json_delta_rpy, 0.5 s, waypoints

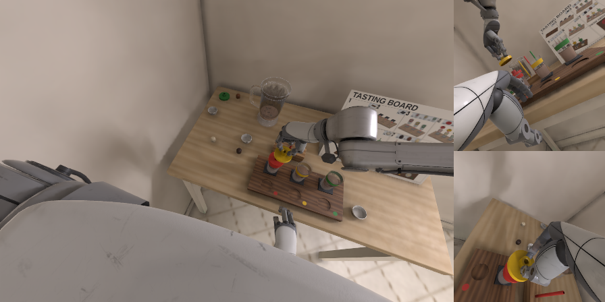R 492 -51 203, 1 1 -100, 32 95 1, 6, tips 16 35 133, 17 66 135, 7 48 67, -11 46 60. L 302 -126 22, 56 14 -82, -80 -19 -57, 69, tips 12 -8 134, 26 -93 135, 7 -93 136, -11 -43 71. Base. Head 21 58. Camera 118 22 727, 49 19 -85, 35 -94 0

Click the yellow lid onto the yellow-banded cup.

{"right": {"position": {"x": 16.9, "y": -97.3, "z": -22.7}, "rotation": {"roll": -0.2, "pitch": 0.5, "yaw": -0.5}, "grip": 0.00, "thumb": {"thumb_x": 0.9, "thumb_y": 17.0, "thumb_z": -5.7}, "index": {"index_x": 2.7, "index_y": -17.3, "index_z": -6.1}, "middle": {"middle_x": 0.0, "middle_y": 0.0, "middle_z": 0.4}, "ring": {"ring_x": 0.0, "ring_y": -0.4, "ring_z": 0.2}}, "left": {"position": {"x": 0.0, "y": 0.2, "z": 0.1}, "rotation": {"roll": -0.1, "pitch": 0.0, "yaw": 0.0}, "thumb": {"thumb_x": 0.2, "thumb_y": -0.1, "thumb_z": 0.0}, "index": {"index_x": 0.0, "index_y": -0.1, "index_z": 0.0}, "middle": {"middle_x": 0.0, "middle_y": -0.1, "middle_z": 0.0}, "ring": {"ring_x": 0.0, "ring_y": -0.8, "ring_z": -0.7}}, "base": {"forward": 0.1, "left": 0.1, "turn_left": 0.0}, "head": {"pan": -0.1, "tilt": -0.2}}
